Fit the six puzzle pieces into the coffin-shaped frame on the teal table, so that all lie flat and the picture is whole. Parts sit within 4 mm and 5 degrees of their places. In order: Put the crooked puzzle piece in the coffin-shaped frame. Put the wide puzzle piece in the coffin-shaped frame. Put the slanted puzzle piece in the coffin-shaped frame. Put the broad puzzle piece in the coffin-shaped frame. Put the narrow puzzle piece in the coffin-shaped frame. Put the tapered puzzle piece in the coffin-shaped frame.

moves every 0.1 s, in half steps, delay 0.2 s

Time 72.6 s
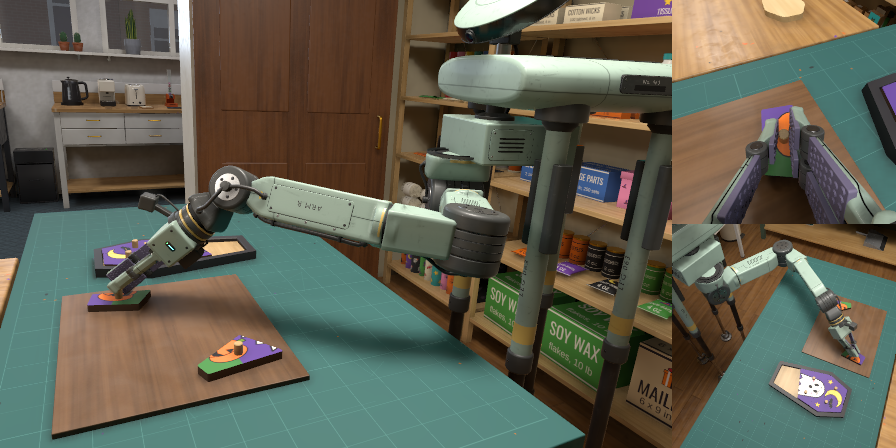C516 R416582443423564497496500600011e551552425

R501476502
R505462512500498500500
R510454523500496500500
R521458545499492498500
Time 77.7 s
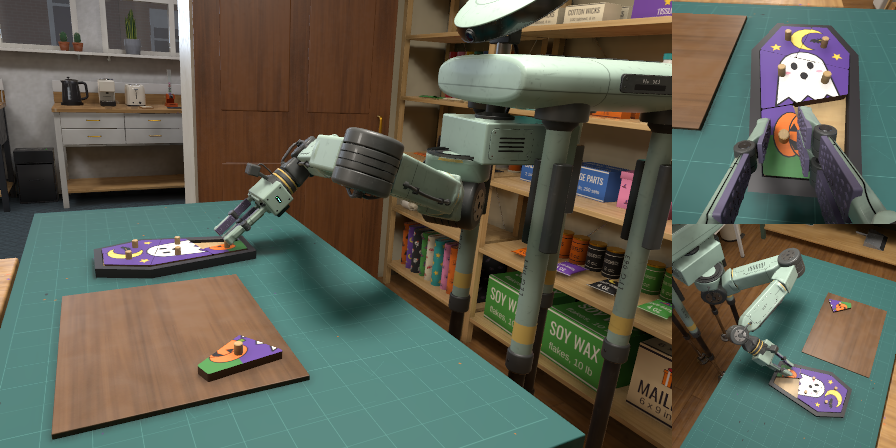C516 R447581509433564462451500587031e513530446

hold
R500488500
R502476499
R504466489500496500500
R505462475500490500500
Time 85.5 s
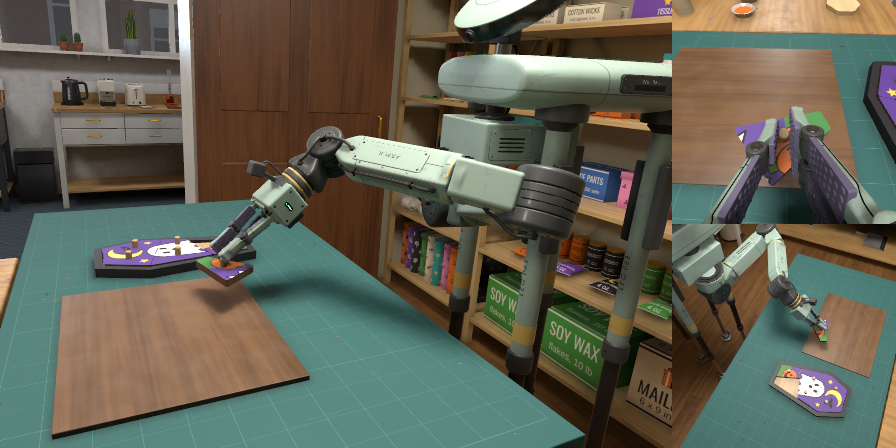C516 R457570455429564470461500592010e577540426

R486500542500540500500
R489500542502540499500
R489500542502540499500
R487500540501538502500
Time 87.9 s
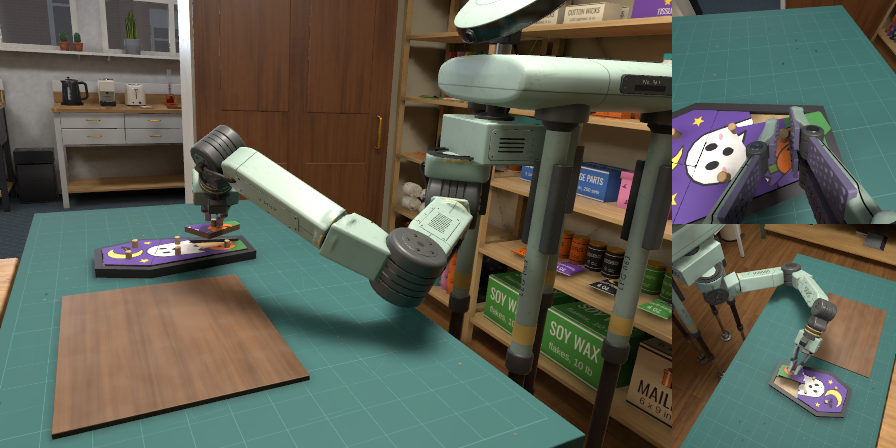C516 R438570509483564575598500521010e524566433

R494514518500516500500
R498514510500510500500
hold
hold
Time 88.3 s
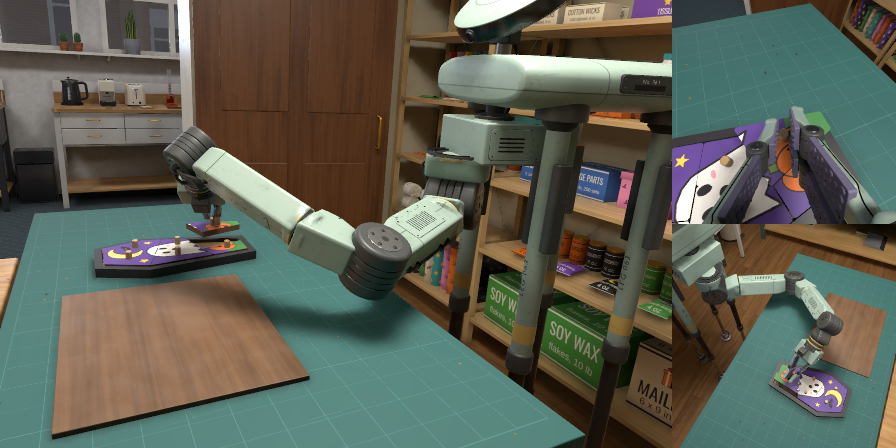C516 R437572515497564577600500505010e517567438

R499500498
hold
hold
R500504503
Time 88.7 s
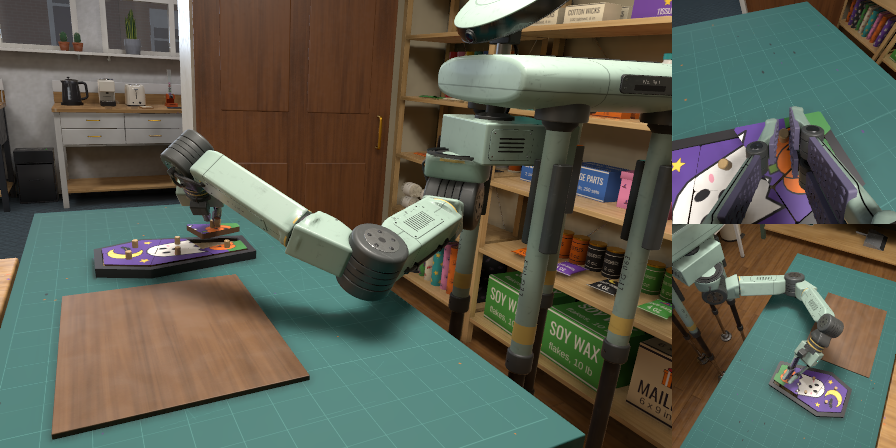C516 R436573515497564577600500504010e516567438

R500510503
R498512501
R500512500
R500510500
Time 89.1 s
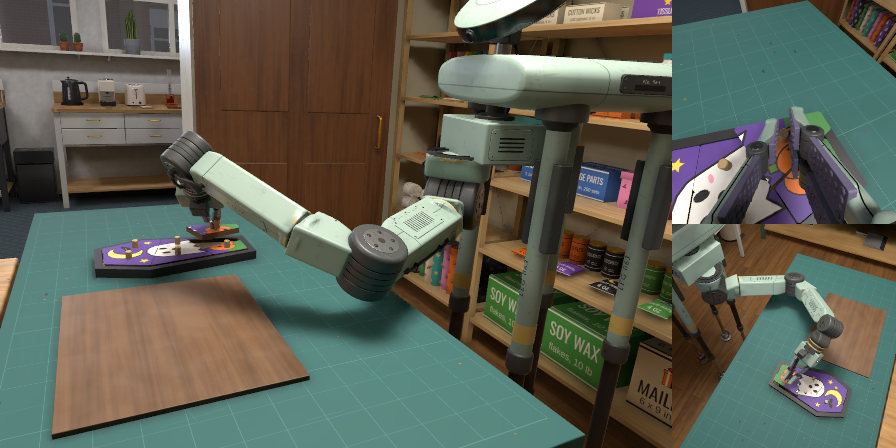C516 R436575516497564577600500504010e517568438

R500510500
R500512500
R500512500
R499512498
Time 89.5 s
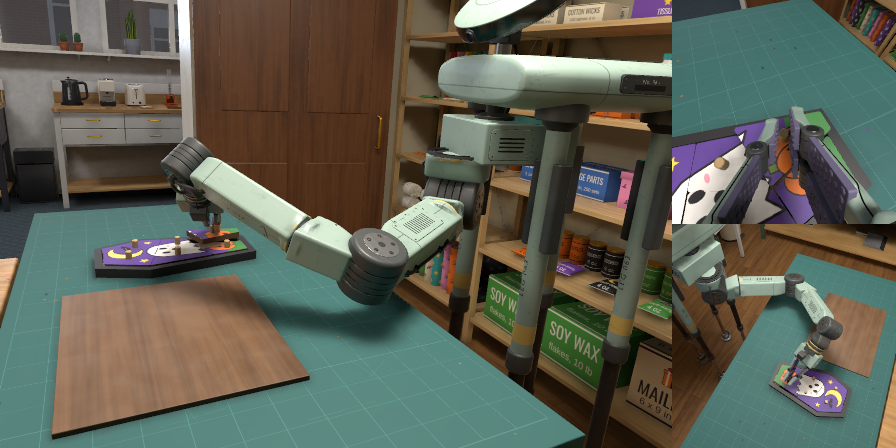C516 R436577516497564577600500504010e517570438

R499510498
R500510500
R500510500
R500508500
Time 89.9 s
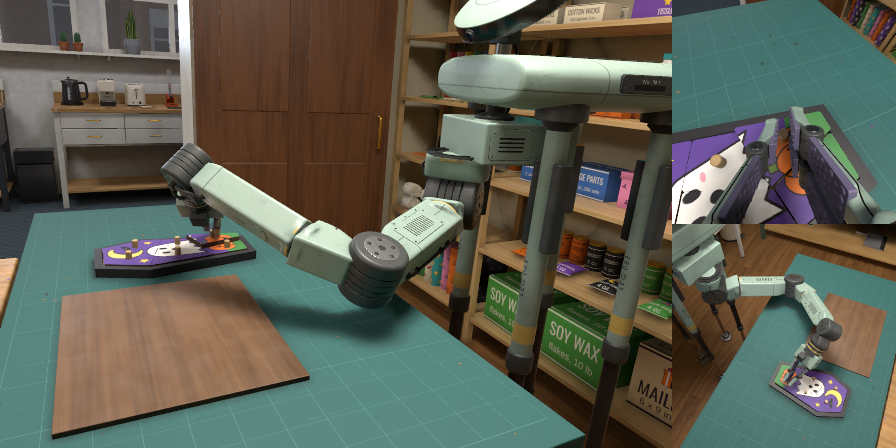C516 R436579515497564577600500504010e517571438

R500506500
R500504500
hold
hold
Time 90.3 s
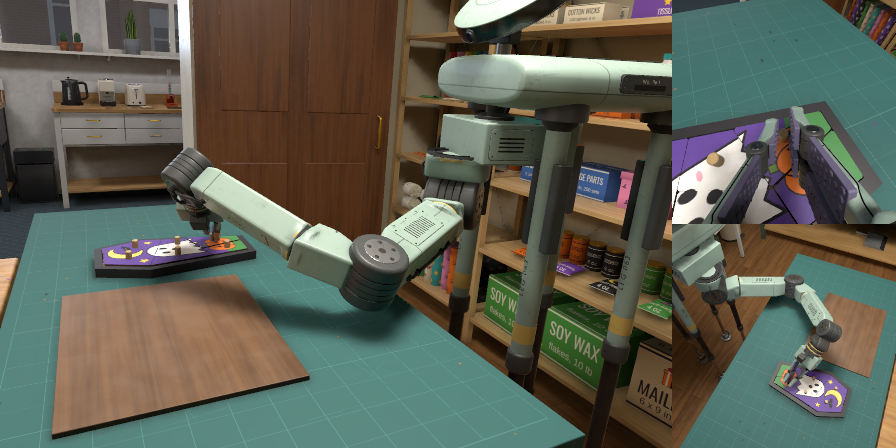C516 R436581515497564577600500504010e518572438

R500500500500500500520
hold
hold
hold
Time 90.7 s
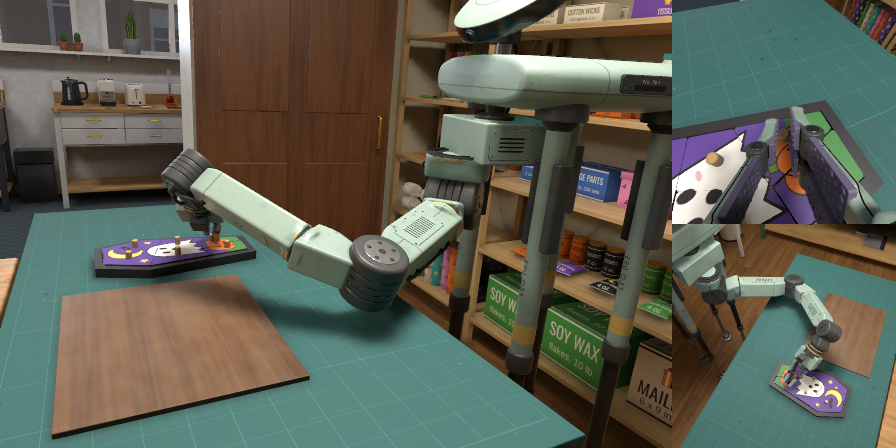C516 R436581515497564577600500504015e518572438

hold
hold
hold
hold
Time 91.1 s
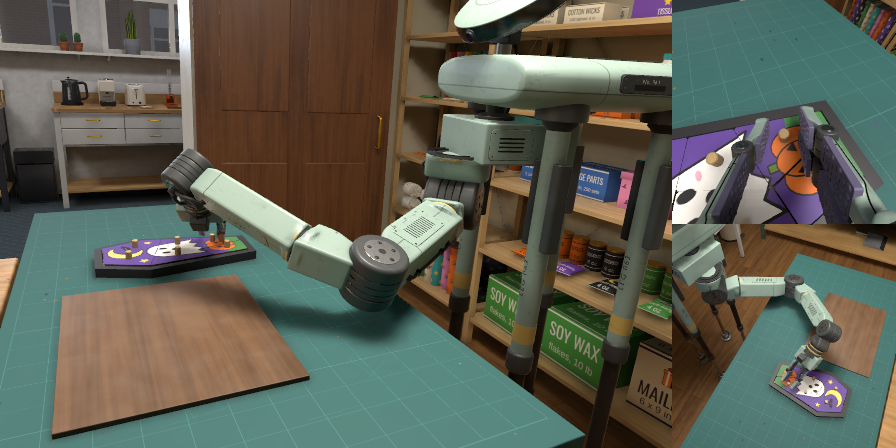C516 R436581515497564577600500504031e518572438

R500490500
R502476499
R508460493500496500500
R515444487500490500540
R527432476500480500540
R539424466500472500540
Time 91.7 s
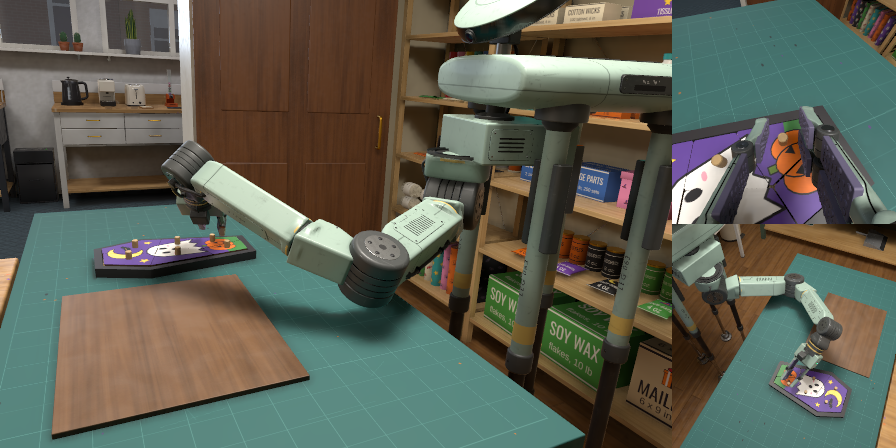C516 R437575514496564577600500506031e519568436

R550424457500466500540
R553426451500462500540
R554438453500462500540
R554446453502462499540
